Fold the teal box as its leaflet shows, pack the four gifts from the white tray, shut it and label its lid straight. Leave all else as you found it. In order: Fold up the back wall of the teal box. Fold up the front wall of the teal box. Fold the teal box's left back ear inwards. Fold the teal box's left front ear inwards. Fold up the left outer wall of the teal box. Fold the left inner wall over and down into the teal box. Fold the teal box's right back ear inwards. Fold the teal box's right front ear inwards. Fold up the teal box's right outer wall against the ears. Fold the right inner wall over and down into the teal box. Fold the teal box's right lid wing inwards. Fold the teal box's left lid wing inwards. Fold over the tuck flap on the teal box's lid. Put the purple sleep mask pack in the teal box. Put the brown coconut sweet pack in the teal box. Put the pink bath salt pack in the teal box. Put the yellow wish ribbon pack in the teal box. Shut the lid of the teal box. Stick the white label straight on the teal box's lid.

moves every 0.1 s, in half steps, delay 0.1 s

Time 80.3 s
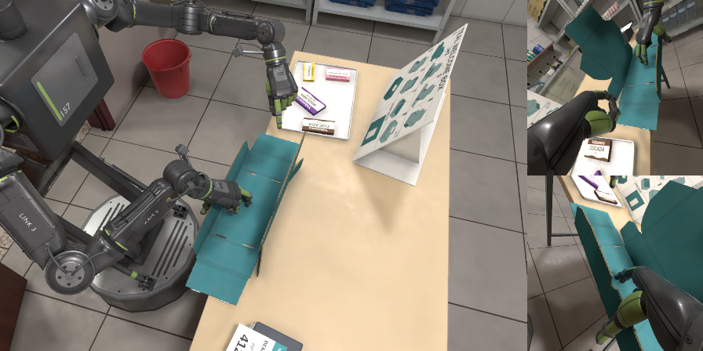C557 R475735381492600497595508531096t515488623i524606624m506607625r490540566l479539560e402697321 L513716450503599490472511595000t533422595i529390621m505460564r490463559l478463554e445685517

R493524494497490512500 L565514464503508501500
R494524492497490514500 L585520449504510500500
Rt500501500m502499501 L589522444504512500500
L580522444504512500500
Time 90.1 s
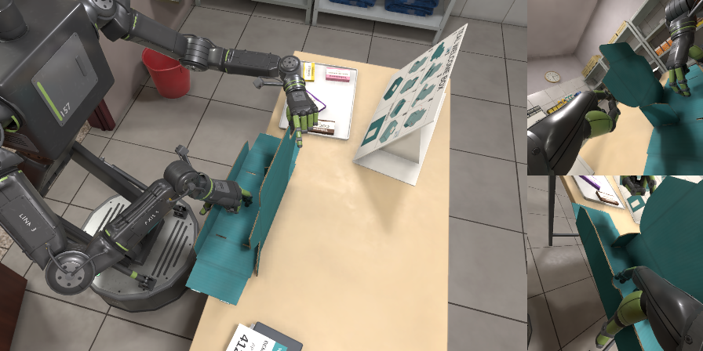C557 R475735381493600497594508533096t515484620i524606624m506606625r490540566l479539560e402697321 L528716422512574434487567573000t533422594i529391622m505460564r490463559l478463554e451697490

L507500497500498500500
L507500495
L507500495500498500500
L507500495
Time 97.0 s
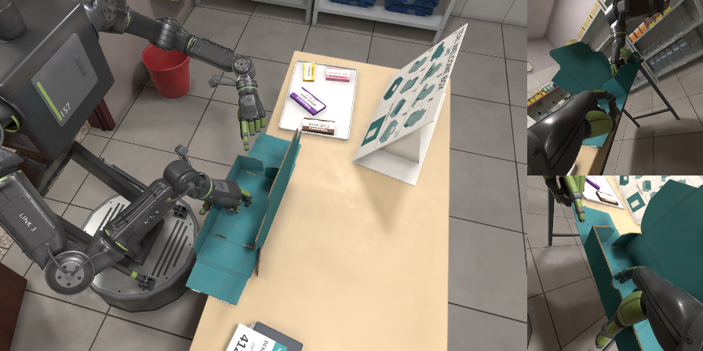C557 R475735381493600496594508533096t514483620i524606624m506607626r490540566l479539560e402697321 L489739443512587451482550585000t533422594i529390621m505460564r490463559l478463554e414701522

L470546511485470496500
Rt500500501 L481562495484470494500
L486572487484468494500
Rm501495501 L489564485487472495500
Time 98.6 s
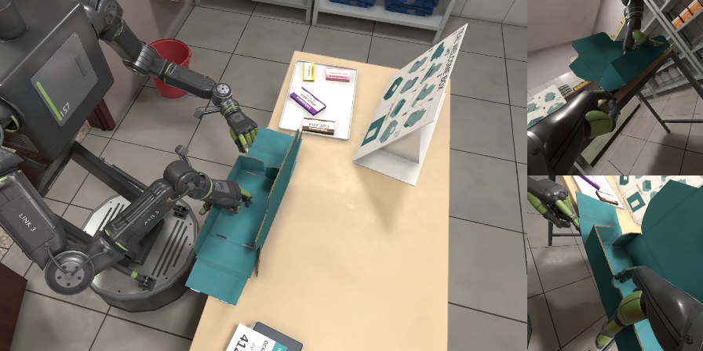C557 R475735381493600496594508532096t515483620i524606624m506607625r490540566l479539560e402697321 L491750436530574440467567567000t533422594i530392622m505460564r490463559l478463554e405713508

L520456487500536500500i499497499
L523464482501538502500
Rm501493503 L523468477501538502500i500496498
L523472473498538501500i500494498
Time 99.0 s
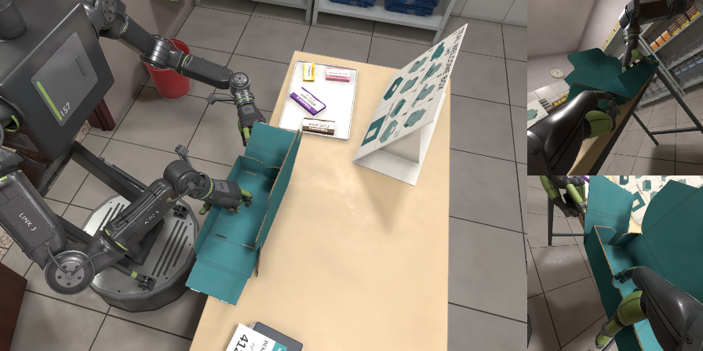C557 R475735381493600496594508532096t515483620i524606624m506607625r490540566l479539560e402697321 L495741433513575435486567573000t533422594i528394623m505460564r490463559l478463554e422709507

L522474471498538501500
L522472471500536500500i501493498
Rm502493502 L522468475503534501500i501494497
L522454486503532501500
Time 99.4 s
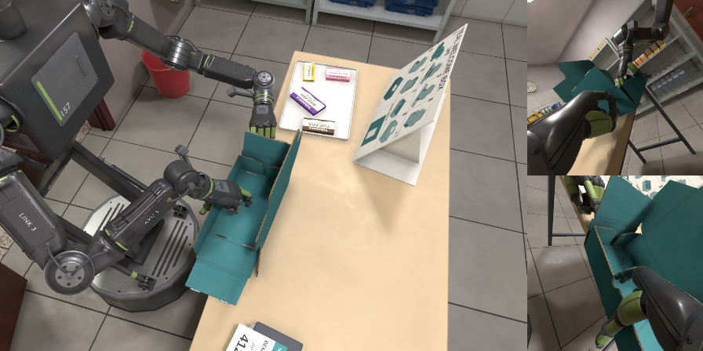C557 R475735381493600496594508532096t515483620i524606624m506607625r490540566l479539560e402697321 L499735427494574433507567574000t533422594i528390622m505460564r490463559l478463554e439704498

L520440496500528500500i501496498
L513434494500524500500
L506438489500520500500
L502460490
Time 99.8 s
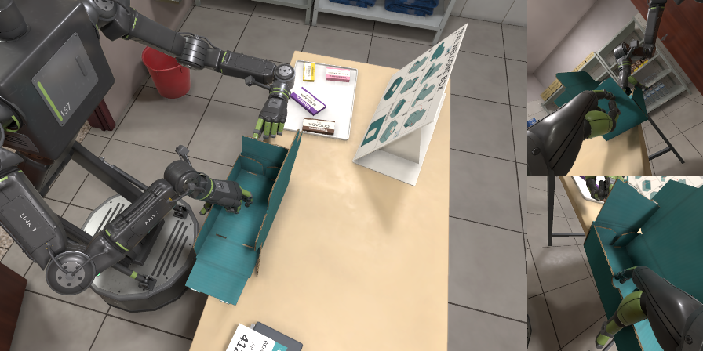C557 R476735381493600496594508532096t515483620i524606624m507606625r490540566l479539560e402697321 L502722426481574436522567571000t533422594i529387620m505460564r490463559l478463554e450696493

L500486496i501500500
Rt499500500
L498498501500500500500i500501501
Li499503501
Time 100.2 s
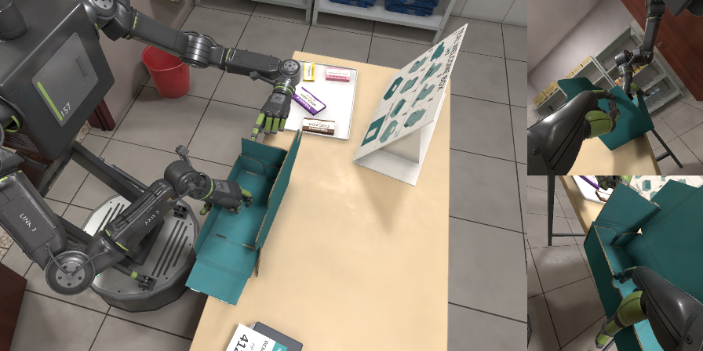C557 R476735381493600496594508532096t515484620i524606624m507606625r490540566l479539560e402697321 L502719425479574436524567570000t533422594i529387620m505460564r490463559l478463554e451696493

Rm501494503 Lt500507508i499503502m500501504
Lt497528524i497504502m500501522r500499501l500499501
Rm500494503 Lt491557531i496505503m500474553r500499503
Lt486572522i496505503m501441555r500498506l501499503
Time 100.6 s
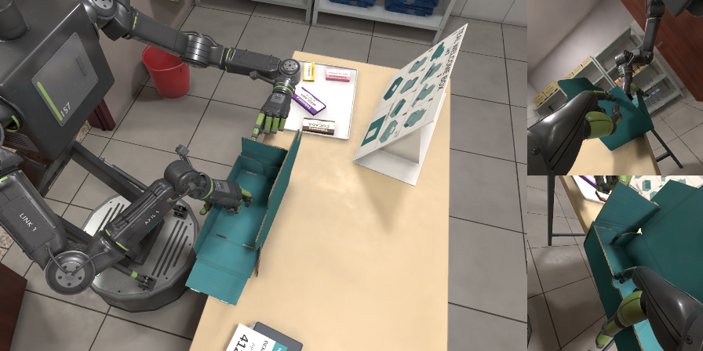C557 R475735381493600496594508532096t514484620i524606624m506606625r490540566l479539560e402697321 L502719425479574436524567570007t530448618i527392623m505460591r490462560l478462555e451696493

Lt485564506i497503502m501442536l501500502
Lt490539496i498501500m501461508l501499504
Lm500481499
Lm500490499r500499501
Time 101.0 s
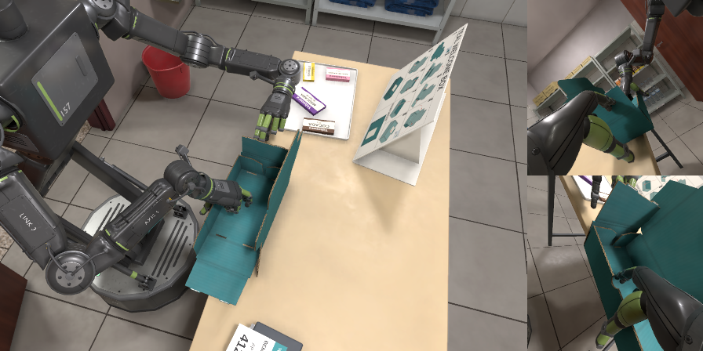C557 R475735381493600496594508532096t514484620i524606624m506606625r490540566l479539560e402697321 L502719425479574436524567570096t516510624i523397625m506399625r490461565l479461559e451696493

Rm501494502 Li500496499r500499501
hold
Rt500499500 Lm500498500
hold
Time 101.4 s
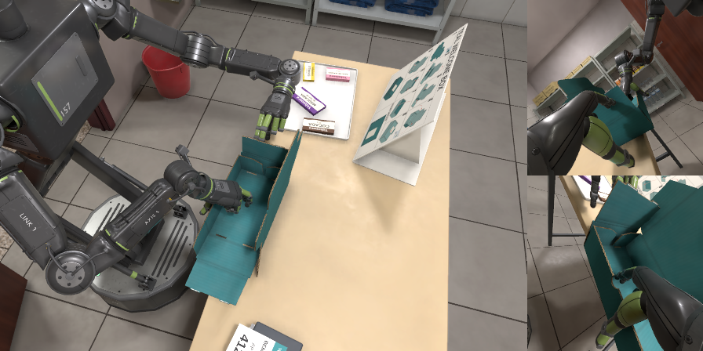C557 R476735381493600496594508532096t514483620i524606624m506606625r490540566l479539560e402697321 L502719425479574436524567570096t515512623i523396625m506394625r490460566l479461560e451696493

Li501498499
hold
L496494491506502498500
Rt500501500 L487482469519502494500i500497499e503492512
L477476451528502490500e506488515
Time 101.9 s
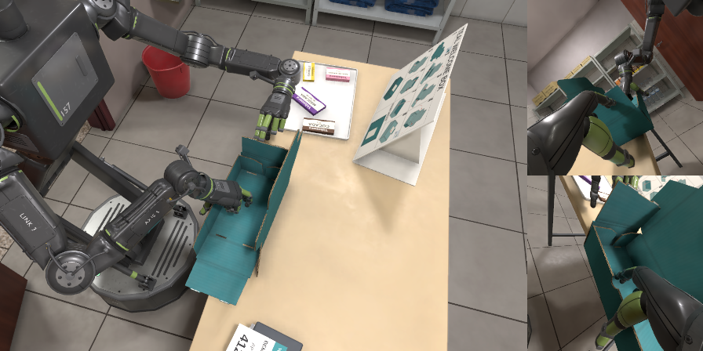C557 R476735381493600496594508532096t514482620i524606624m506606625r490540566l479539560e402697321 L502718424479576439525565572096t515512623i524398625m506394625r490460566l479461560e451695494

L476486449528500490500
L480502454527500491500
Rm502495502 L484516457527500491500m501496499
L485522465522500491500t500486502i500509501m500507500
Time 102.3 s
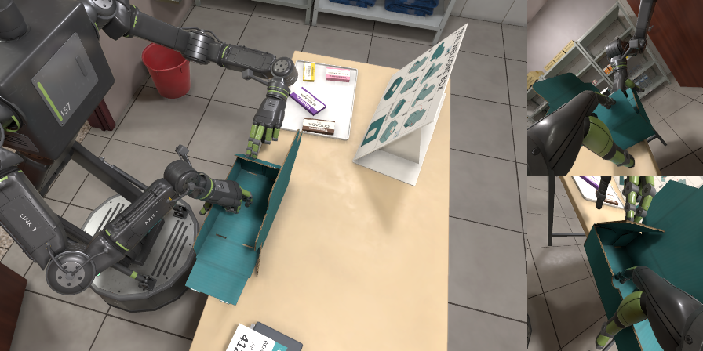C557 R475735381493600496594508532096t515483620i524606624m506606625r490540566l479539560e402697321 L498717415485589457529546584096t515512623i524395625m506396626r490460566l479461560e453693493

L491516478510500493500t500482502i500512501m500512500
L494510487498500496500t500484501i500512500m500513500
L496508491494500496500t500496500i500510500m500512500
L497506493494500496500t500497500i500504500m500505500
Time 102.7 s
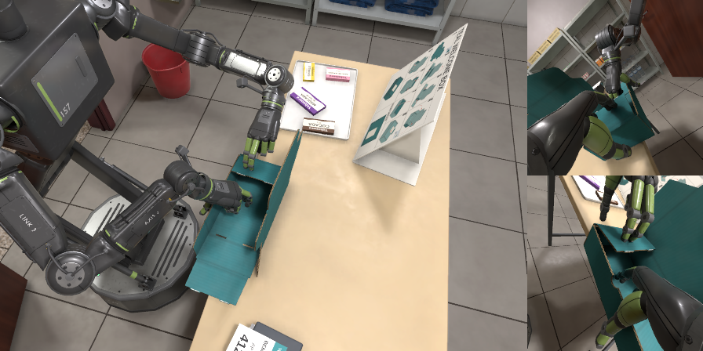C557 R475735380493600496594508532096t515483620i524606624m507607625r490540566l479539560e402697321 L496721410489592462531540586074t515495625i524408625m506405625r490460566l479461560e453694492

L497506493495500498500i500504500m500505500
Rm501494502 L496506491493498499500t500496500i500500499m500501500
L496506491492498497500t500489500i500504500m500505500r500500499l500500499
L496504491494500496500t501479498i499509500m500509499r500500497l500500497
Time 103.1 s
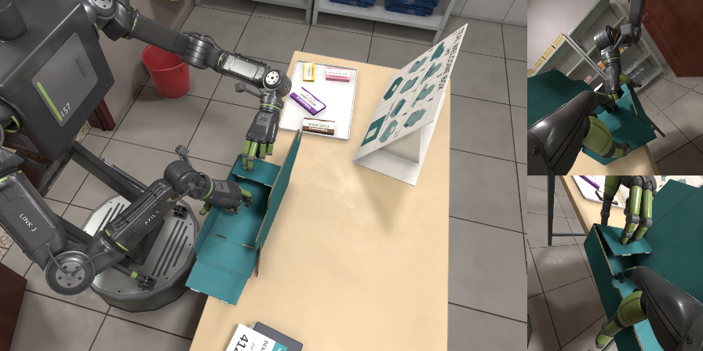C557 R475735380493600496594508532096t515483620i524606624m507607625r490540566l479539560e402697321 L495722408491590457531544584067t515492625i524411625m506410625r490460566l479461560e451697492

Rm501494503 L496506491494500496500t500503499i500502500m500502500r500500499l500500499
L497506493495500498500t499509500r500500501l500500501
L498504496497500499500t499514500i501497500
Rm501493503 Lt500505500
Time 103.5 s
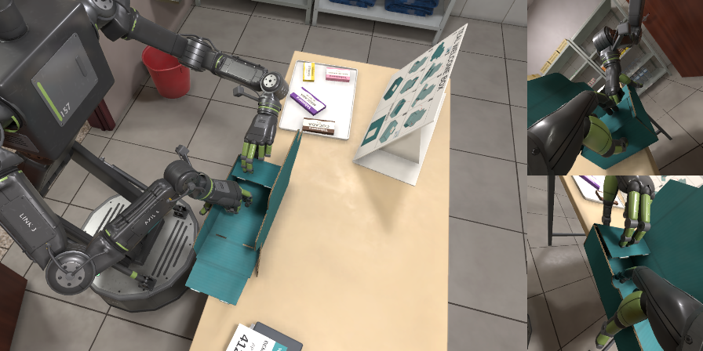C557 R475735381493600496594508532096t515483620i524606624m506607625r490540566l479539560e402697321 L495723407493588453532547582062t515490624i523414625m506414625r490460565l479461559e450698491

L499500498
hold
L498500496503500497500t500497500i500501500m500501500
L496502495508496488500t500490500i499505500m500504500r500500499l500500499
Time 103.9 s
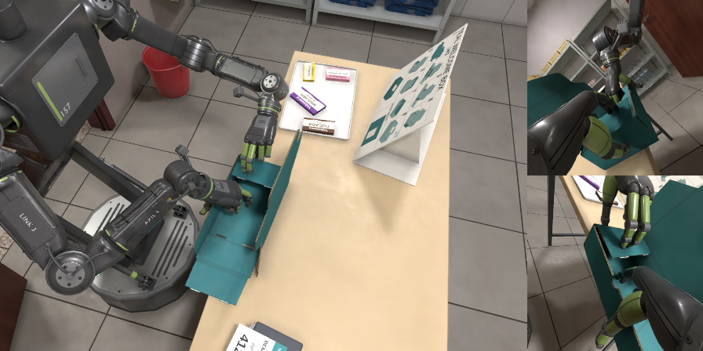C557 R475735381493600496594508532096t515483620i524606624m506606625r490540566l479539560e402697321 L495723406493588453532546583065t515493624i524413625m506413625r490460566l478461559e450698491

Rm500494502 L496504495514494481500t501480499i499510500m500509499r500500497l501500497
L494508496517494478500t501475496i499513499m500512498
L494508496516494476500t501486498i500510499m500508499r500500497l501499497
L493508494516496476500t500493499r500500497l501500498
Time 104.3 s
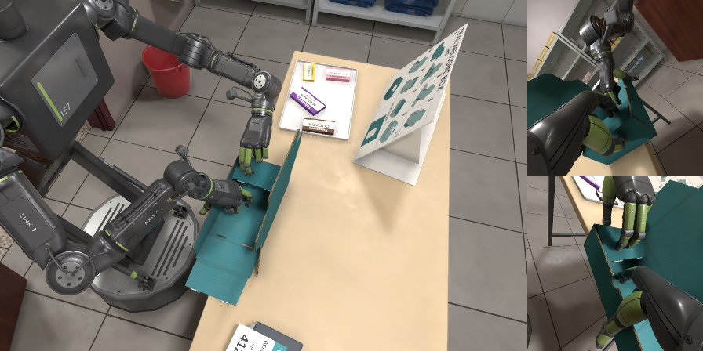C557 R475735381493600496594508532096t515483620i524606624m506606625r490540566l479539560e402697321 L495725407510593463534531589041t515479623i523422625m506425623r490460563l479461556e448698495

L492508492517496478500t500497500i500503500m500499501l500500498
Rm501494502 L495512493515496478500t501499500i500501500m500498501r500500497l500500498
L496516495515498478500t501498500i500500501r500499498
L497518497512498482500t501494499i500502500m500502500l500499499
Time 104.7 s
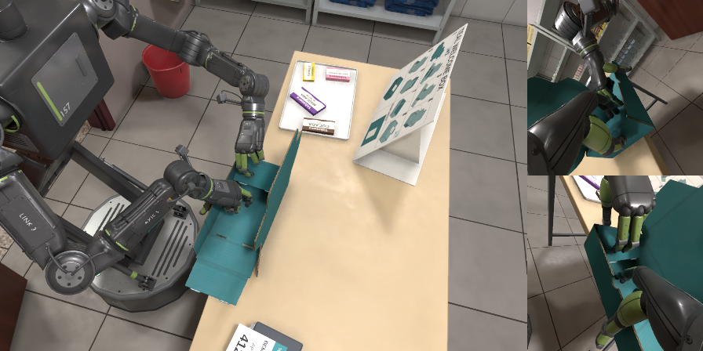C557 R475735381493600496594508533096t515483620i524606624m506607625r490540566l479539560e402697321 L495727406526593475536515592042t515480624i523423625m506424625r491460559l479460554e448697497

L497516499510498483500t501494500i500503500r499498500
L496516500509500485500i500503500r499499501
Rm502493503 L496516502508500488500t501494500i500504500m500502500l500500501
L499516503508500492500t502492499m500503500r500500502l500500502
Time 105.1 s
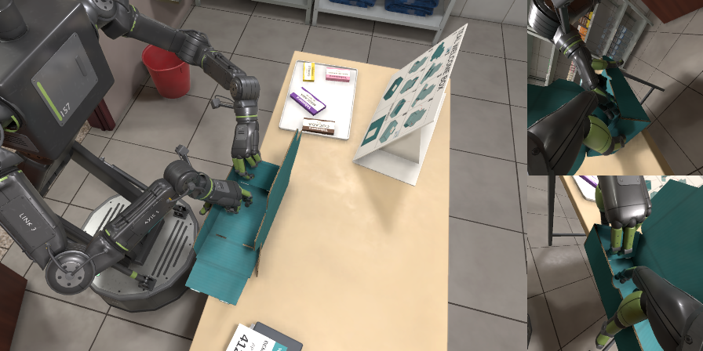C557 R475735381493600496594508532096t515483620i524606624m506607625r490540566l479539560e402697321 L495729407537591481536505593036t515477624i523427625m506426624r490459560l478460554e447697499

L501514502507500495500t502491498i500504500m500504499
L501510502506500498500t502490498i500504500m500504499
L501510502504500500500t502490498i500505500m500504499
L502508504t502490498i500505500m500504500
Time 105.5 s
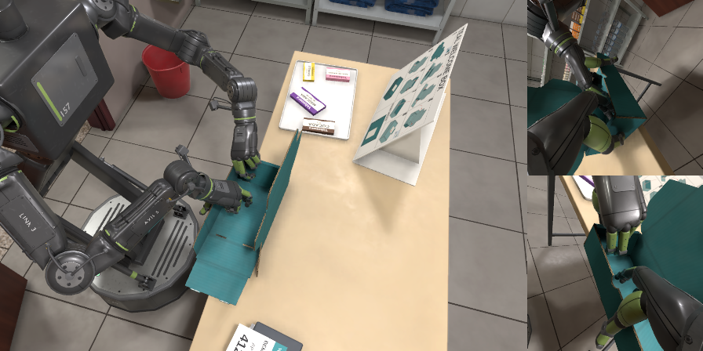C557 R475735381493600496594508532096t515483620i524606624m506607625r490540566l479539560e402697321 L495730408540590484536501593027t514472623i523430625m506431623r490459561l478460555e447697499

Lt503489498i500506499m500504500
L501506502t503489498i500506499m500504500
L501506502t503488497i499507498m500504499
L501506502499500503500t503487497i499508499m500505499r500500499
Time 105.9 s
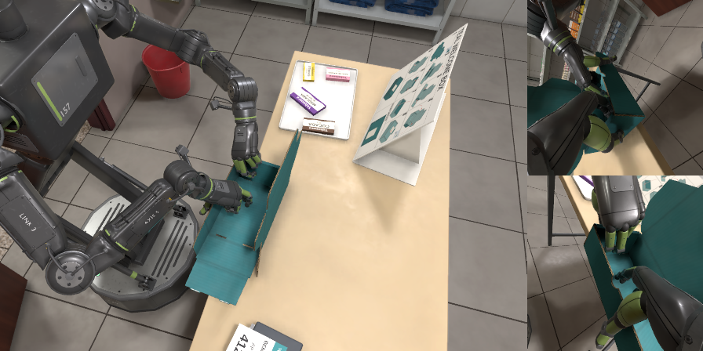C557 R475735381493600496594508532096t515483620i524606624m506607625r490540566l479539560e402697321 L496730409540590484536500593020t514468622i523433625m506435624r490459561l478460555e447697499

L501504502496500502500t503487496i499509498m500505498l501500499
L501504502496500502500t504486496m500506498
Rm501492502 L502504504497500503500t504485495i499511497m499507497
L502502504497500503500t504484495m499508497r500500499
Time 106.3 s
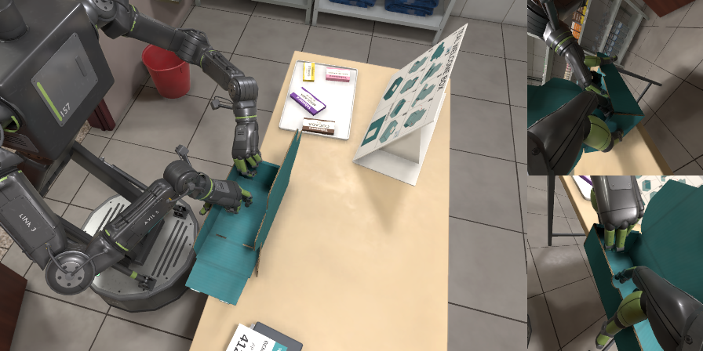C557 R475735381493600496594508532096t515483620i524606624m507607625r490540566l479539560e402697321 L496730409539590482536503593017t514466622i524433625m506436624r490459560l479460555e446697500

L501502502495500504500t504483495i499512497m499509497
L500502504491502504500i498512497l500500499
L501502506485502506500t505481493i498513496m500510496
L502502506479500511500t505480493i498515496m500512496
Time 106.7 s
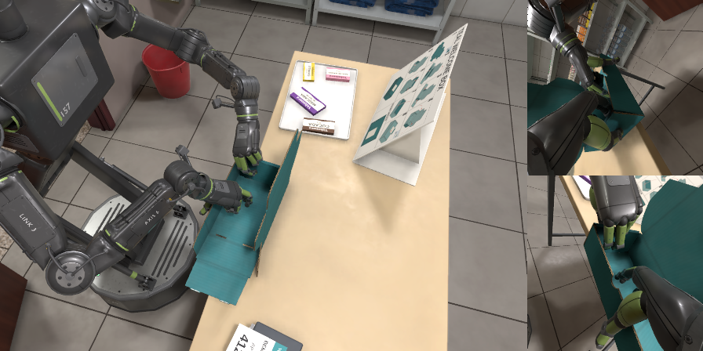C557 R475735381493600496594508532096t515483620i524606624m507607625r490540566l479539560e402697321 L496730410536590476537510592016t514465622i523434625m506435624r490459560l479460554e445698501

L502500506473500514500t506480493i498516495m500513495r500499499
L502500506471500513500t506479492i498516495m499514494
L502500506471500513500t506478492i498515495m499515494
L502498504471500513500t506478491i498513495m499515493l500499499
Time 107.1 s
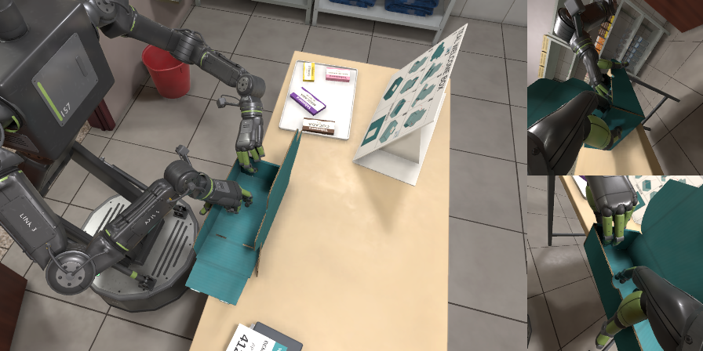C557 R476735381493600496594508532096t515483620i524606624m506606625r490540566l479539560e402697321 L496731411528586458534532588005t514460621i523442624m506440624r490458559l478460554e440701503

L501496502471500513500t506479491i499510496m499514493r500500499
L501496502471500513500t507478490i498511496m499515492
L500494500472500512500t507477490i498512496m499517491
L500494500t508477489
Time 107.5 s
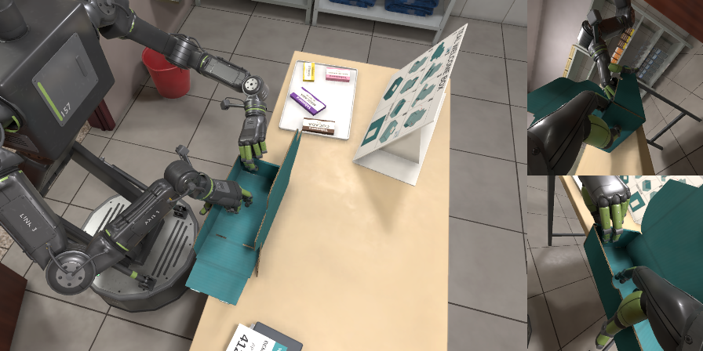C557 R476735381493600496594508532096t515483620i524606624m506606625r490540566l479539560e402697321 L496731411521578441531552580005t513460622i523442624m507439625r490458558l478459553e436705501

Lt508475488i498513495m498518490r500500499l500500499
hold
Rm500493503 Lt509473486i498514494m496519488
L499494498494502502500
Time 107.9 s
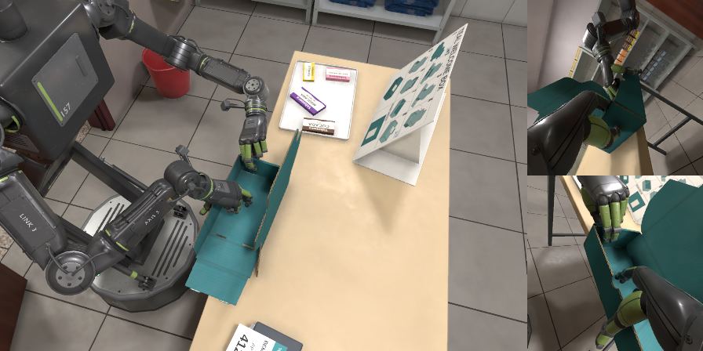C557 R475735381493600496594508532096t515483620i524606624m506606625r490540566l479539560e402697321 L496730411521578441530552580005t514460622i523442624m510440625r490458557l478459552e436705501

hold
L498496496504504505500t508477490i498511496m495516490r499499499
L498498494519506509500t508483493i499508497m495514491l500499499
L498500494529508512500t508487495i499506498m496513492
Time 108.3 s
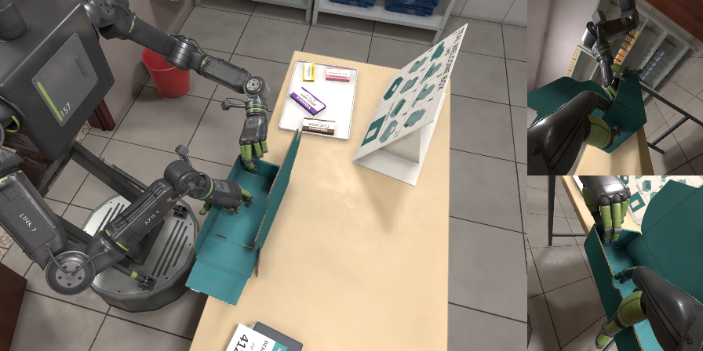C557 R475735381493600496594508533096t515483620i524606624m506606625r490540566l479539560e402697321 L496730411518582446530548582005t514460622i523442624m508439624r490457557l478458552e439703501

L498504494532508513500t508489497i499505499m497511494
L498508494532508513500t507491498i499503499m498510495
Rm501494502 L498510494533508512500t507492498
L498514494536508513500m500509496
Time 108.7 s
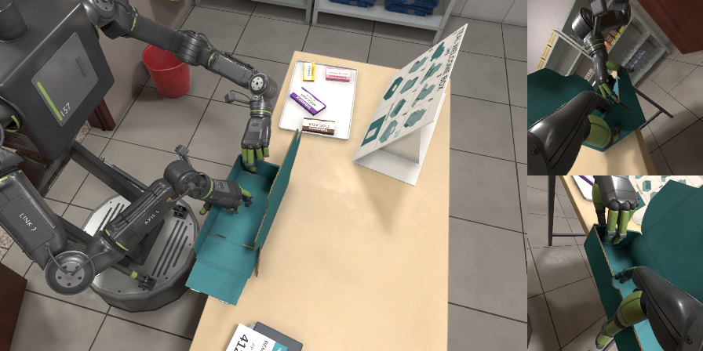C557 R475735381493600496594508533096t515483620i524606624m506606625r490540566l479539560e402697321 L496730411509593465532530590006t514461623i523441624m506440623r489457556l478458551e448697498

L498518494536506513500t507493498i500503499m500508496
L496522495536506513500i500502499m500507496
Rt500502502m502493503 L497526497538506512500t506492497m499506497
Rt500503503 L496528500529506512500m499505498
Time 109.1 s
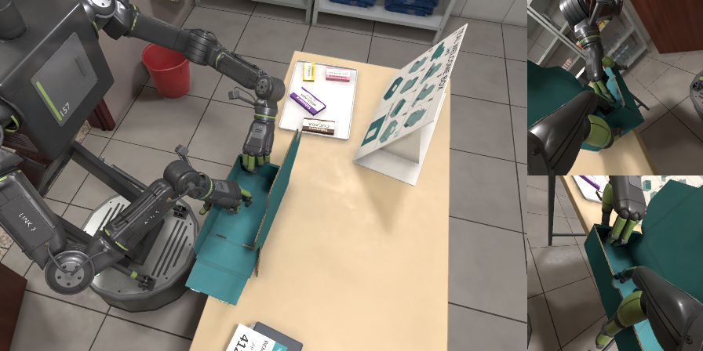C557 R475735381493600496594508532096t515484620i524606624m506607625r490540566l479539560e402697321 L496730410502599488535510593006t515463623i523442624m506442622r489457555l478458551e456691490

Rt500503503 Lt501490496i499503499m500501500r500500501
Lt501490497
Rm501492502 L496526506
Li500502500
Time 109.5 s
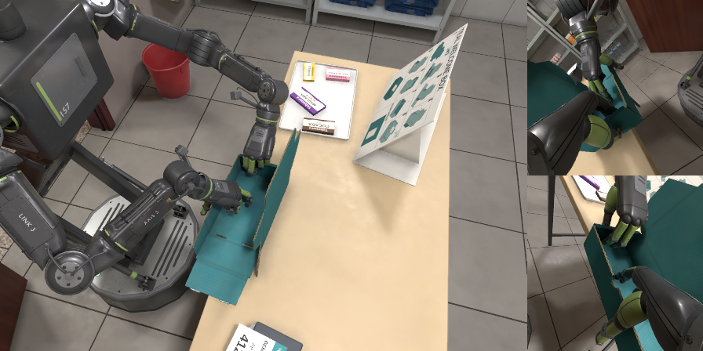C557 R475735380493600496594508532096t515487622i524606624m507607625r490540566l479539560e402697321 L496730410500600492537507593006t514463623i523443624m506442622r489457554l477458551e457690489

Lt501493498i500501500r500500501
R490522502499506513500 L497520503502498506500t500498499e501498502
R490522507499512513500 L499512503499498507500t500501500i500499500m500499500r500500501e501498502
R491522508497516512500 L502506504497500508500t500503500i500497500m500497500r500500501
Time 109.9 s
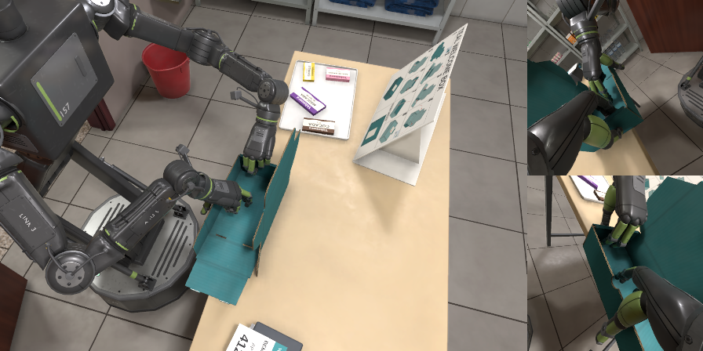C557 R475735381492600498596508528096t515487623i524606624m507606625r490540566l479539560e402697322 L496730410499600491536508593008t514465623i523442624m506442623r490457555l477458551e458689489

R489522509497516512500 L503498501494500507500t501500500i500499500m500499500r499500500
R488522507499516513500 L503480501t500501500i500498500m500498500r500500499
R488522507499516513500 L502458499499500498500t500510500i500490500m500490501r500501501l500501501
R486522508498516512500 L499428498502500490500t500516501i500486501m500486502r501503503l500501502
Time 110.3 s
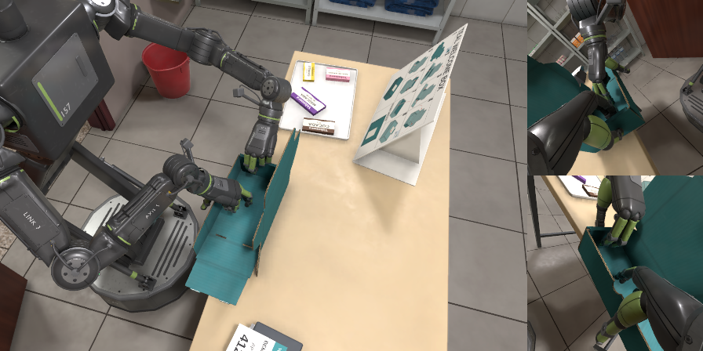C557 R475735383492600499598508516096t515487623i524606624m507605625r490540566l479539560e403699325 L497725410497599488536512592016t514468623i523438624m506438623r490457555l477458551e458688490

R486516508498514512500m500494503 L495416498505496487500t501508501i501493501m500493502r500501505l501502506
R489480509500514511500 L500440496505484491500t501514501i501487501m500487502r500503505l501501503
R492440508499514507500 L504476489504472500500t500522500i501478500m500478501r500501507l501501505
R503406507500514500500m500499500 L503496488503466503500t500528500i500474501m500471501l501501504
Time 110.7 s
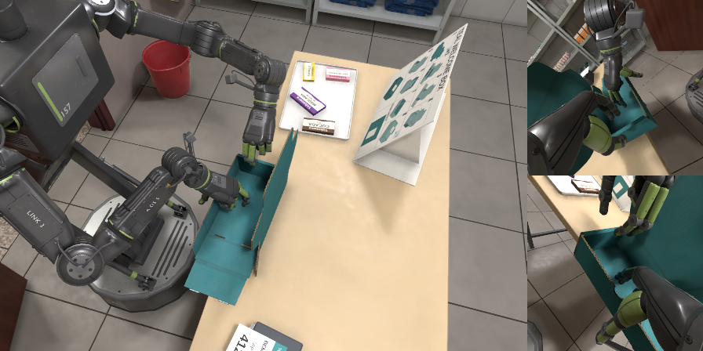C557 R474730385490599499599510505096t515487623i524606624m507600628r490540566l479539560e405699328 L497714408504600492526506596053t515487625i524419626m506419626r490460562l478460556e460684492

R500404500501512497500m499505498 L503498488503466503500l501501503
R491428473501504497500m499506498e512472477 L504496489503466503500i500490499m500490499r500500502
R486458441500496496500 L503496488503466503500i500496499r500500501l500500501
R482480416500490496500m500502499 L505496487503466503500
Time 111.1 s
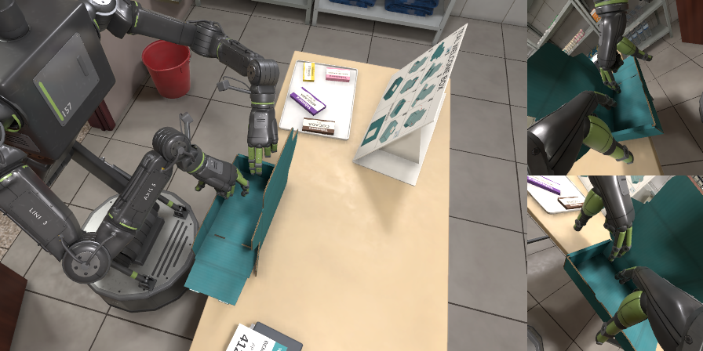C557 R474715379493600500600507501096t515487623i524606624m506606626r490540566l479539560e407694323 L499713406503600496500504600094t515508624i524400625m506399625r490460565l479461559e459685492

R480490406501488497500 L504496485503466503500
R481492404501486497500 L505496487503466501500
R480492406498486496500 L503496488503466501500
R483496414500484496500 L504498489503466503500
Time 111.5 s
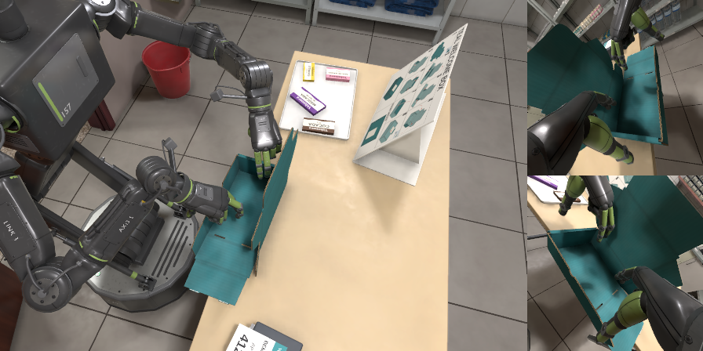C557 R470713358496600500599504511096t515487623i524606624m506606625r490540566l479539560e393690309 L500713404502600499474501597094t515508624i524399625m506399625r490460566l478461560e459686491

R486498421500482496500 L503498488503466503500
R490502430502482495500 L502498484502470504500
R494502440502480495500 L498498479501476502500
R496504445502478495500 L493500473
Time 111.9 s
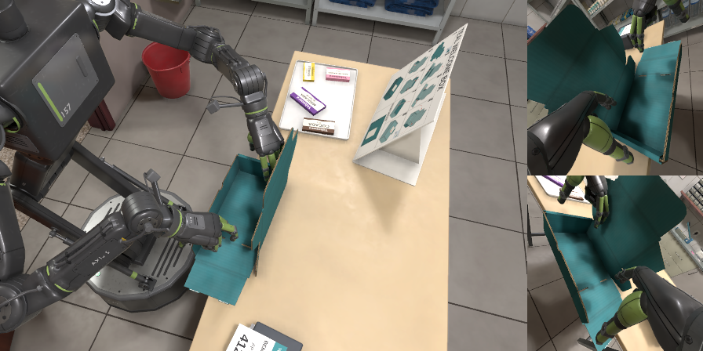C557 R468713343499600501597500525096t515487623i524606624m506606625r490540566l479539560e381684300 L501713400499600501453499588094t515508624i524399625m506399625r490460566l478461560e460687487

R496504445502478495500 L488502468500496500500
R496504445502478495500 L485504465
R496504445503478492500 L485506465
R496504445503478492500 L486526473
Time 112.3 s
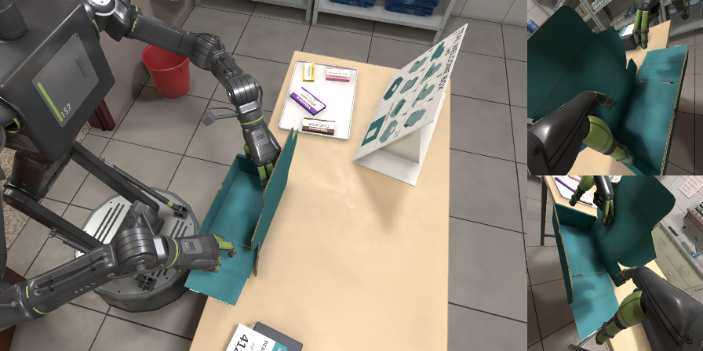C557 R468715331504600503591495541096t515487623i524606624m506606625r490540566l479539560e373680296 L498714392499600501452499588094t515508624i524399625m506399625r490460566l478461560e460688481

R496504445501478493500 L490550482
R497504447502478495500 L495572493
R497502451502480495500 L498580501
R498500470500488496500 L499554503
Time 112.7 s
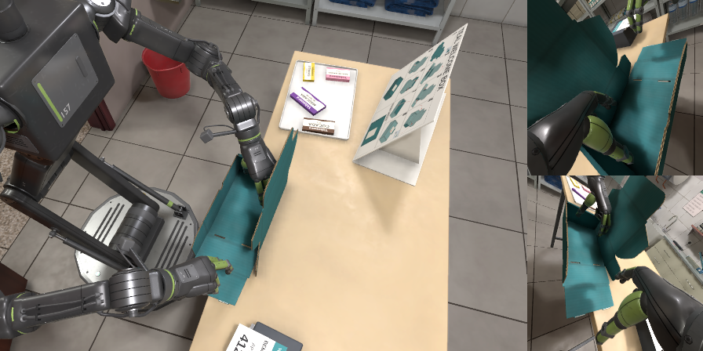C557 R467716319508599506583490555096t515487623i524606624m506606625r490540566l479539560e371678294 L497729389499600502452498588094t515508624i524399625m506399625r490460566l478461560e456694479

hold
L499498503
hold
hold
L499498503
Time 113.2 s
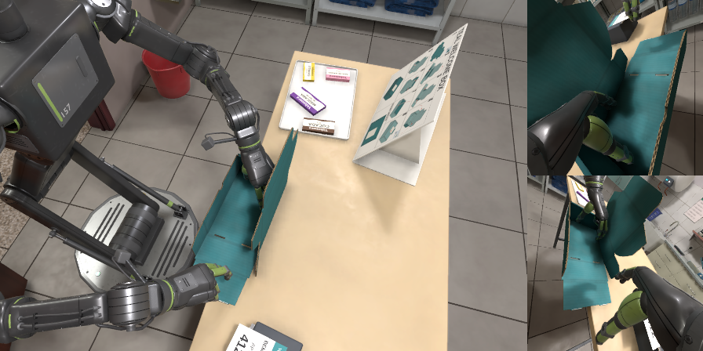C557 R467716317509599506582489556096t515487623i524606624m506606625r490540566l479539560e370678294 L497731389499600501452499588094t515508624i524399625m506399625r490460566l478461560e456695479

L498498505
R498496505 L498496505
L498496505
hold
R499498503
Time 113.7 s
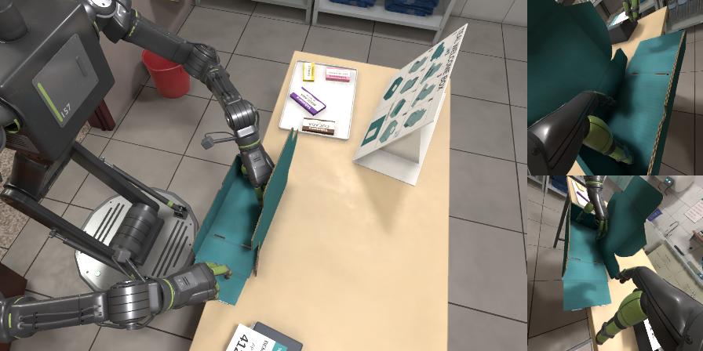C557 R467716318509599506582489556096t515487623i524606624m506606625r490540566l479539560e370677294 L497731390499600501452499588094t515508624i524399625m506399625r490460566l478461560e456695480

hold
Rt503502501i500501500
Rt528519503i501510496m500506499r500499503
Rt555548493i502521488m499520496r499505528l500498509
Rt556576473i502528481m499530490r494541553l494514536
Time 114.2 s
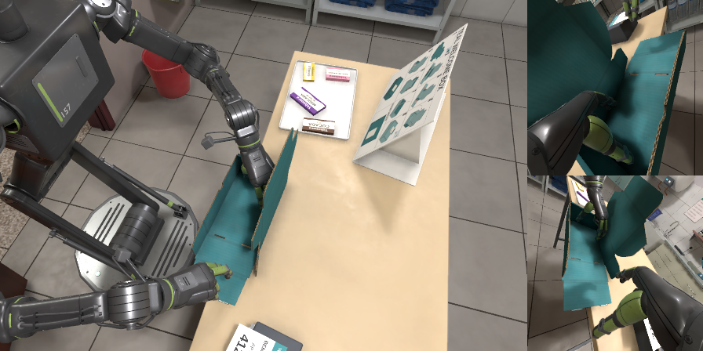C557 R467716318509599506582489556095t545505625i524616620m506615624r491539574l479538562e370678294 L497731390499600501452499588094t515508624i524399625m506399625r490460566l478461560e456695480

Rt524588455i502526479m498536481r491586540l485553542
Rt490571459m499523485r492597502l478579517
Ri501508492r499564479l485564494
Rt490512492i500501498m500504496l495529486
